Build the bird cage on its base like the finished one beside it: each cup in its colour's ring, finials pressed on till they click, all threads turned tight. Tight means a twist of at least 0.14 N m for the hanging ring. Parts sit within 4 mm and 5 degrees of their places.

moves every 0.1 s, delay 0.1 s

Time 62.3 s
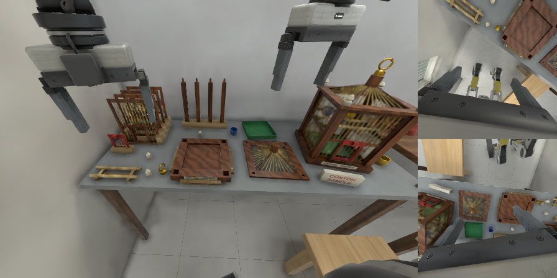C538 R549525330500600500405500470110e597481277 L456536309500600500595500531110e403494262 E482538

hold
R500498500 L500498500
R500492500e500492500 L500491500e500492500
R500483500e500483500 L500483500e500483500
R500477500e500478500 L500477500e500478500
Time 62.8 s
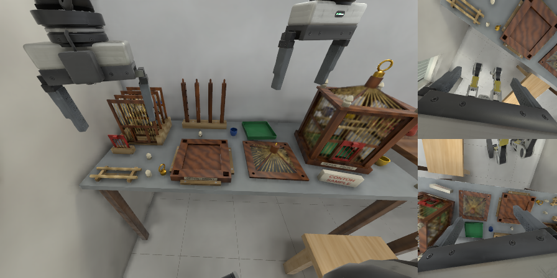C538 R549524330500600500405500470110e597482277 L456536309500600500595500531110e403495262 E482538

R500475500e499477500 L500475500e501477500
R500476500e499478500 L500476500e501478500
R500478500e500479500 L500478500e500479500
R500480500e500479500 L500480500e500479500
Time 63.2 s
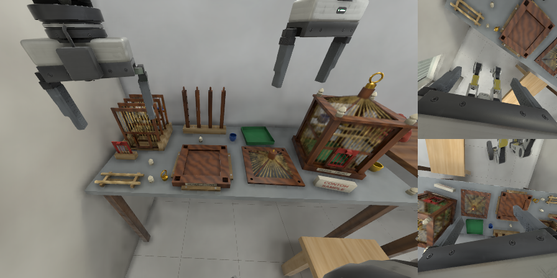C538 R549523330500600500405500470110e597481277 L456534309500600500595500531110e403493262 E482538

R500480500e500479500 L500480500e500479500
R500480500e500479500 L500480500e500480500
R500483500e501481500 L500483500e499481500
R500490500e502486501 L500491500e498486500
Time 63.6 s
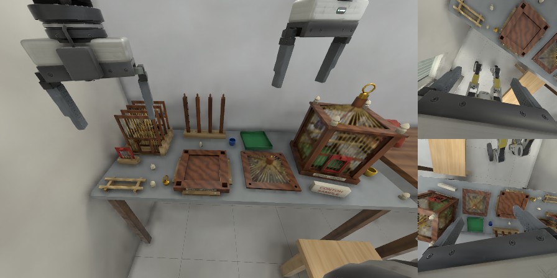C538 R549523330500600500405500470110e597481277 L456535309500600500595500530110e403494262 E482538

hold
hold
hold
hold
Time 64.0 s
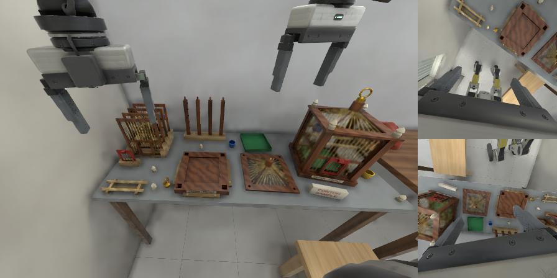C538 R549525330500600500405500470110e597481277 L456537309500600500595500531110e403494262 E482538

hold
R500500500 B500500498
B501500491
B503500482
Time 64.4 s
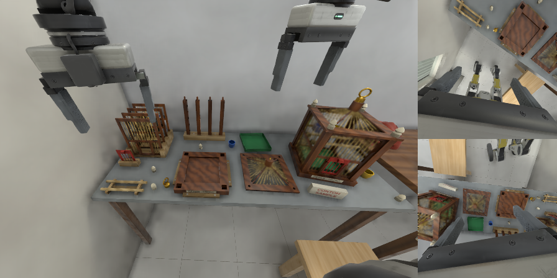C538 R549525330500600500405500470110e597481278 L456537309500600500595500531110e403494261 E482538

B504500472
R501500500 B505500463
B507500454
B508499446
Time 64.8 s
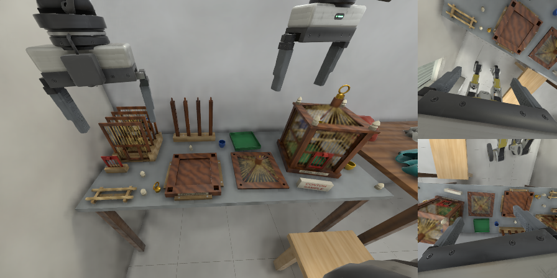C538 R549525330500600500405500470110e597481279 L456536309500600500595500531110e402494260 E482538

L501500501 B509499439
R501500500 B509499433
B510500428
B511500425
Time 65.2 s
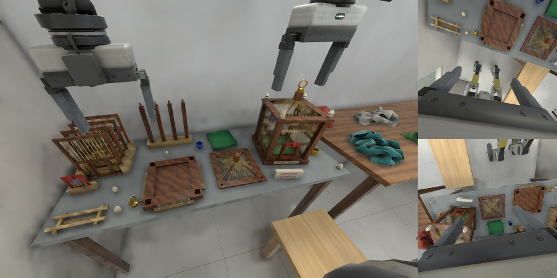C538 R550525330500600500405500470110e596482279 L456536309500600500595500530110e402494259 E482538

R500500500 B511499422
B511499420
B511499419
B511499421
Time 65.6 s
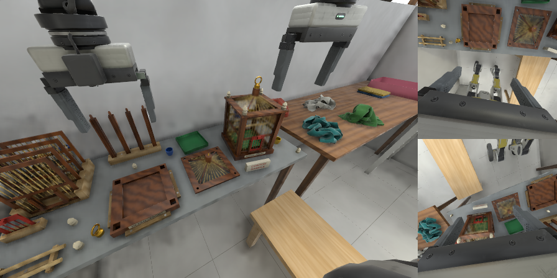C538 R550525330500600500405500470110e596482280 L456536309500600500595500531110e402494258 E482538

B511499423
B511499426
B510500430
B509500435
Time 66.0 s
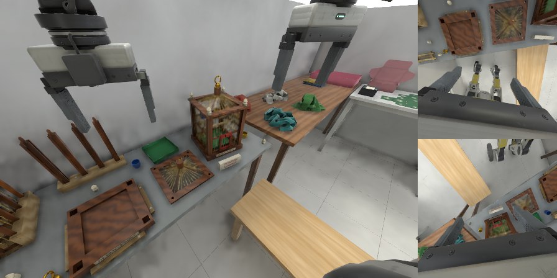C538 R550525330500600500405500470110e596482279 L456536309500600500595500531110e402494259 E482538

B508500441
B507499449
B506499457
B505500466
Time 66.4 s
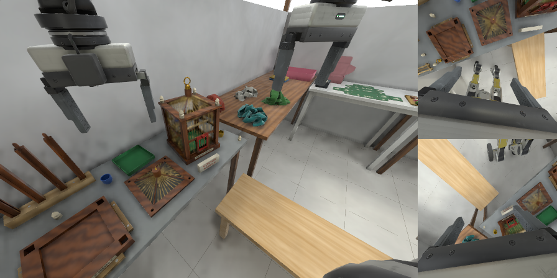C538 R550525330500600500405500470110e597482278 L456536309500600500595500531110e402494260 E482538

R499500500 B504500475
B502500484
R499500501 L499500500
L499500499 B503500506
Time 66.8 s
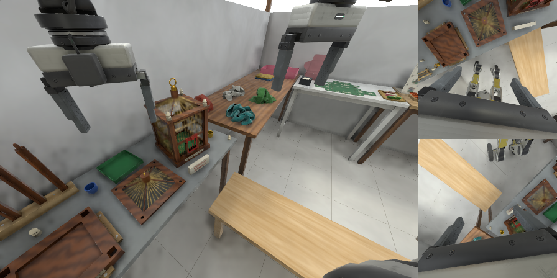C538 R549525330500600500405500470110e597482277 L456536309500600500595500531110e403494262 E482538

B509500519
B515501531
R498501502 B521501542
L499500500 B526501552
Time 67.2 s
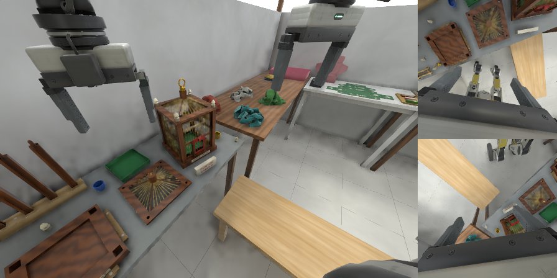C538 R549525330500600500405500470110e599481275 L456536309500600500595500531110e404494262 E482538

B530501561
R499500501 B533502568
L499500500 B535503573
L498500500 B536503575
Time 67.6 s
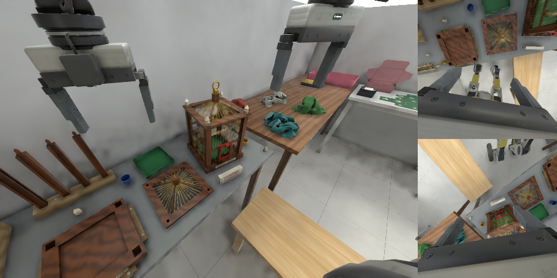C538 R549525330500600500405500470110e599481273 L456536309500600500595500531110e404494262 E482538

B536502575
B536502574
B534502570
B531502564
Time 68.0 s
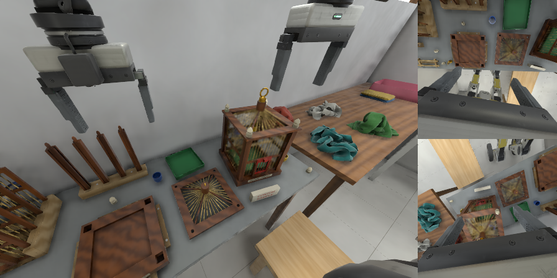C538 R549525330500600500405500470110e599481273 L455536309500600500595500531110e404494262 E482538

B527502556
B522501546
B516501535
L502500500 B511500523
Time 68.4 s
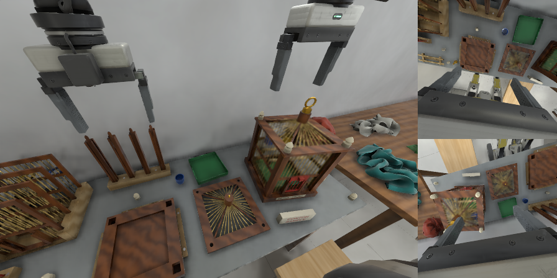C538 R549525330500600500405500470110e598481275 L456536309500600500595500531110e403494262 E482538

R501499498 B505500510
R502500499
hold
hold
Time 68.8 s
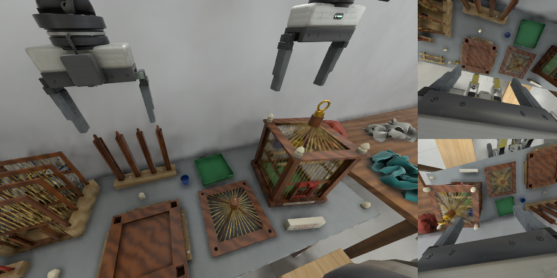C538 R549525330500600500405500470110e597481278 L456537309500600500595500530110e402494262 E482538

hold
E501501
E514511
E540531
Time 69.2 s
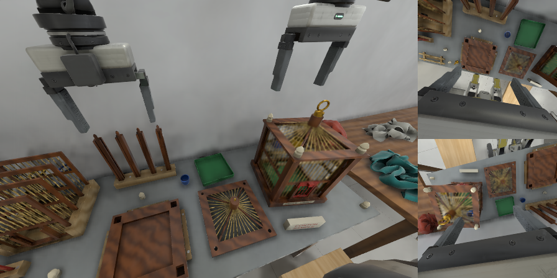C538 R550525330500600500405500470110e598481277 L456536309500600500595500530110e403494262 E483538

E567552
E580562
E570554
hold
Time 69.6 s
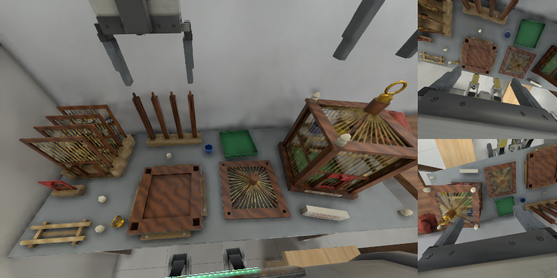C550 R574520315500600500400500496110e607477252 L479532320500600500600500504110e415490289 E498550

hold
hold
hold
hold
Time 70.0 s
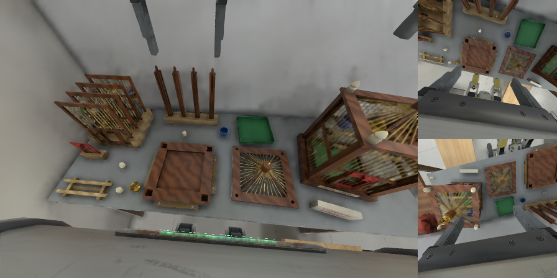C555 R583519308500600500400500507110e608476242 L488531323500600500600500493110e422488299 E504555

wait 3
R501500499
R502499498501502501500
R502498497501504503500
R503497495501505504500e504503491
R504497494502506506500e505504487
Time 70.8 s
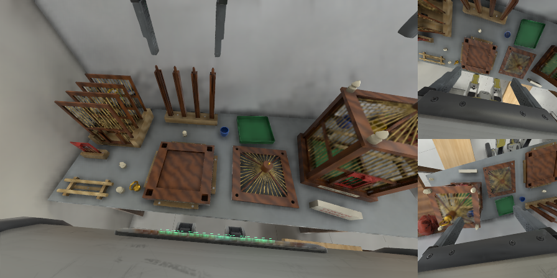C555 R584519307498600501401498510110e609477240 L488531323500600500600500493110e422488299 E504555

R505497493503507507500e507506485
R506496492503508508500e509508484
R505496490503509510500e510511483
R504496490503510511500e510514482
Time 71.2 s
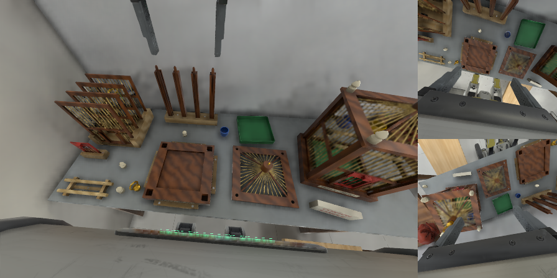C555 R586517304488599505403487520110e612479234 L488531323500600500600500493110e422488299 E504555

R503496490503510513500e511516482
R502496490502510515500e512518482
R500496490502509516500e512521483
R497496490502509517500e512524484
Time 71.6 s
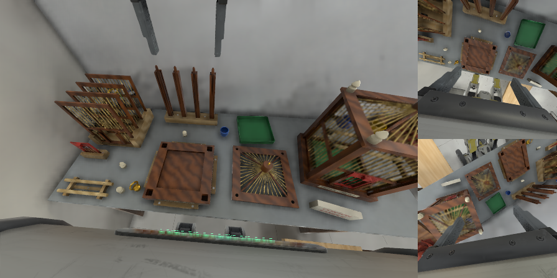C555 R587515300470595513411468533110e617486226 L488531323500600500600500493110e422488299 E504555

R495496491502508519500e512526485
R492495492501506520500e512528489
R489494492500505520500e511530492
R486493493499503521500
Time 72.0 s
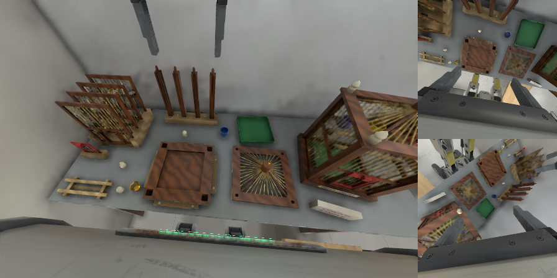C555 R585514296447582520429444542110e623498220 L488531323500600500600500493110e422489299 E504555

R484491494498501522500
R481490494497499521500e509531506
R479489494497497520500e508531511
R477489495496494518500e507529517
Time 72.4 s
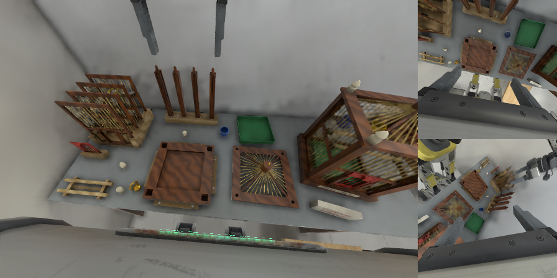C555 R578510293424562520451425545110e627512220 L488531323500600500600500493110e422488299 E504555

R477491496496492515500e506525522
R478497499496491510500
R479504503497491505500e502520530
R479513508498490499500e499513532 Le500498499
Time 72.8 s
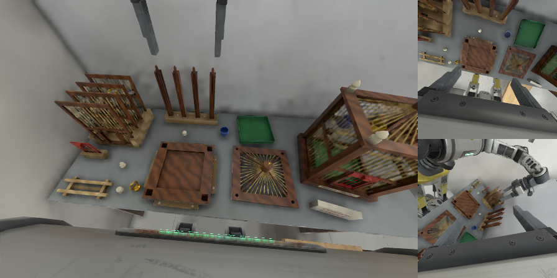C555 R568506291411544508464418545110e629523229 L488531323500600500600500493110e422488299 E504555

R480522513500490493500e498508535
R478529517502489487500e495503541 Le500499499
R480532519503489484500e493497539 Le501499499
R484533518504490482500e492493535 Le500500499
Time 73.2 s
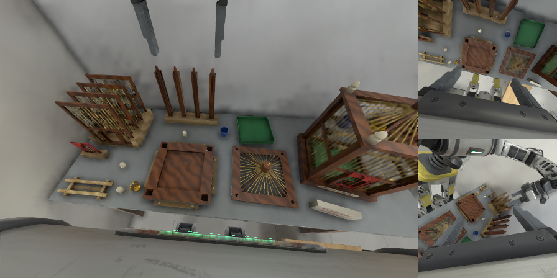C555 R559515296415552494450423539110e628528245 L488531323500600500600500493110e422488299 E504555

R487532517505491480500e490490532
R489529517506492479500e489486530 Le500503502
R492526516506492479500e487483528
R495522515506493479500e487481524
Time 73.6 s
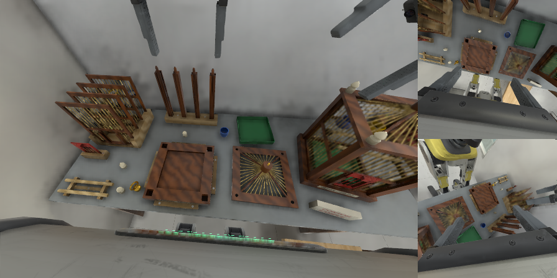C555 R553529304435575488425439525110e624523259 L488531323500600500600500493110e422488299 E504555

R498518514507493479500e487480521
R501516513507494480500e487481518
R503513513506495481500e488481514
R505509512505496482500e488481512
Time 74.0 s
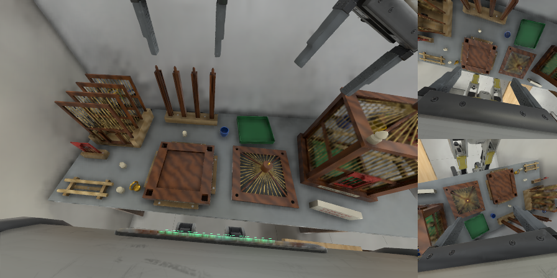C555 R552537311463592490407464511110e618515269 L488531323500600500600500493110e422488299 E504555

R506506511505497484500e489482509
R506504509505497486500e490483507
R506502508504497488500e492486505
R505501506503498490500e493489504
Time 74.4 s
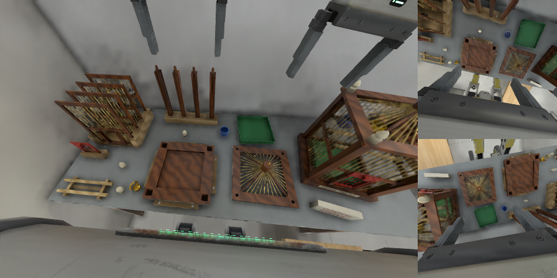C555 R554540315487599496401487504110e614507273 L488531323500600500600500493110e422488299 E504555

R504501505503499492500e495492503
R503500504502499495500e497495502
R502500502501500498500e499497500
hold
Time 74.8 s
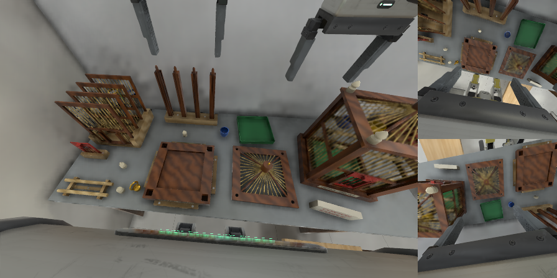C555 R556541318499600500400499502110e611503274 L488531323500600500600500493110e422488299 E504555

hold
R496515508500500500460
R492531516500500500460
R488544524500500500460
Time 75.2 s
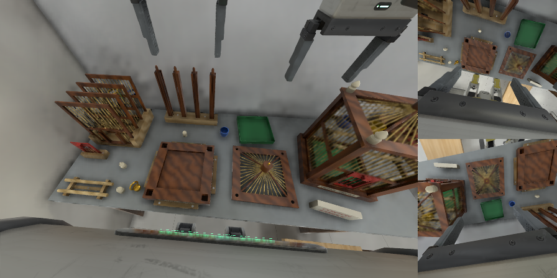C555 R556543319500600500400500502101e611504275 L488531323500600500600500493110e422488299 E504555

R486549528500500500460
R486552530500500500463
R486553531e481520523
R485553530e479519522
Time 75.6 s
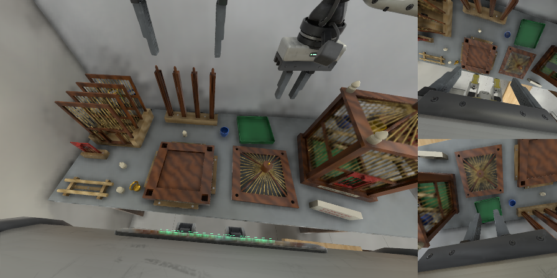C555 R550564331500600499400500502028e605512284 L488531323500600500600500493110e422488299 E504555

R485553530
R486553529
R487554529
R487554528
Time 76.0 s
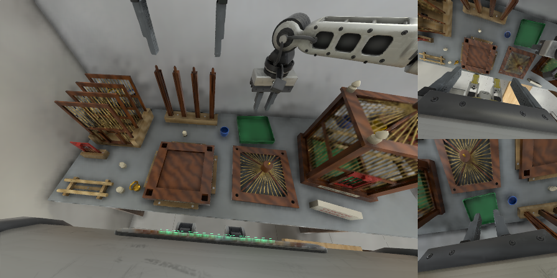C555 R543590345500600499400500502028e592525296 L488531323500600500600500493110e422488299 E504555

R487555527
R488556526
R489555523
R491547517
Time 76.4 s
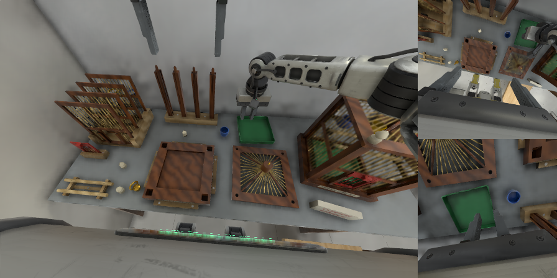C555 R539611355500600499400500502028e581535301 L488531323500600500600500493110e422488299 E504555

R495537511
R498523505
R499510502
hold
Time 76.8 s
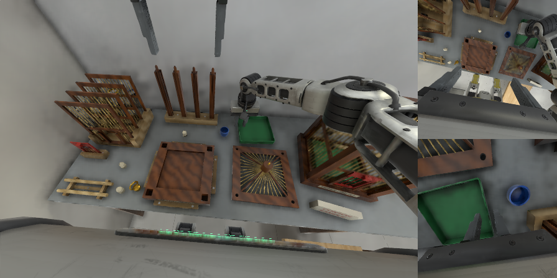C555 R536627360500600499400500502028e569546302 L488531323500600500600500493110e422488299 E504555

R500501500
hold
R500500500
R500501500
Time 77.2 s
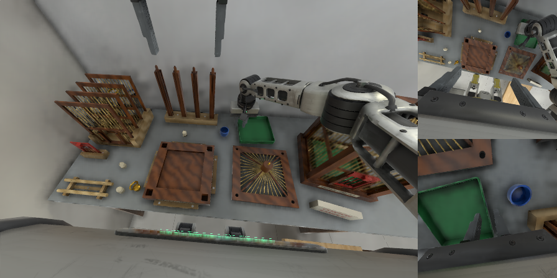C555 R536628360500600500400500502028e569546302 L488531323500600500600500493110e422488299 E504555

R500506500
R500512500
R500513500
R500510500
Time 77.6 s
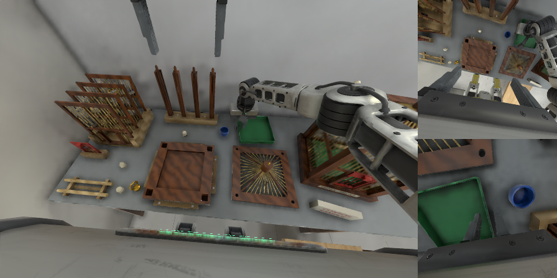C555 R536631360500600500400500502028e568548302 L488531323500600500600500493110e422488299 E504555

R500505500
hold
R500500500
hold
R500500500500499500472
hold
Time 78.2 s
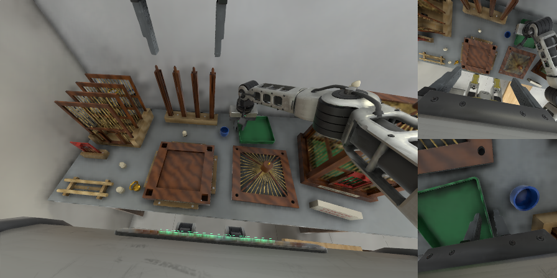C555 R536633360500600500400500502028e566550301 L488531323500600500600500493110e422488299 E504555

R500500500500500500500
hold
R499498500500501500500
R497486499500503500500
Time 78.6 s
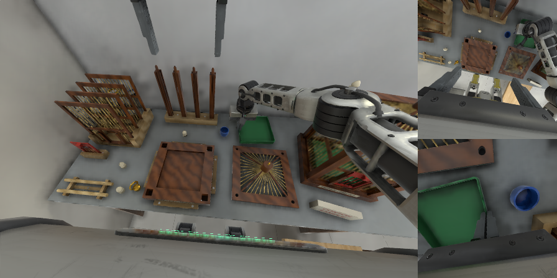C555 R536633360500600500400500501002e566550301 L488531323500600500600500493110e422488299 E504555

R494473497500508500500
R482467490500516500500
R469467482500524500500
R461472477500529500500e498479505
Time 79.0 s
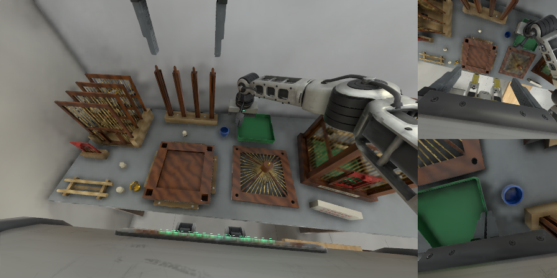C555 R532624358500600500401500515002e570544302 L488531323500600500600500493110e421488299 E504555

R459478476499532500500
R458483476499533500500
R459486477500533500500
R459490477500533500500
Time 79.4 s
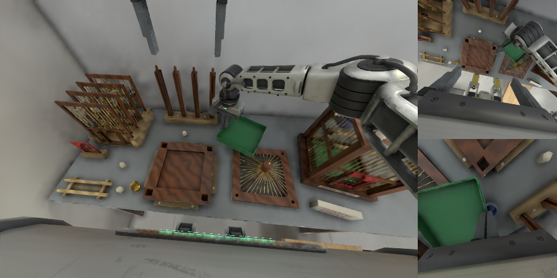C555 R515613348500600500418500557002e567536304 L488531323500600500600500493110e422488299 E504555

R459492477500534500500
R458494476500534500500
R457497476500533500500
R455503475500532501500
